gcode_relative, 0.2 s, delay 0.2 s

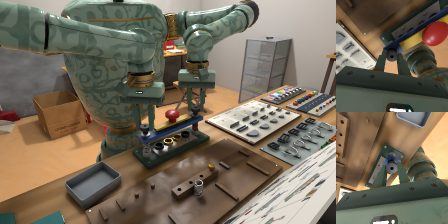R 406 -115 916, 0 0 -100, -75 -66 0, 27. L 411 80 916, 0 0 -100, -74 -68 0, 28. Base. Camera 857 -382 1199, -71 55 -43, 62 78 -2

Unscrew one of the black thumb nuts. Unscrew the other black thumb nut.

T1 G91 G1 X0.0 Y0.0 Z0.0 A0.1 B0.2 C23.5 S0.0
T2 G91 G1 X-0.6 Y-0.6 Z0.0 A0.0 B0.0 C23.4 S0.0
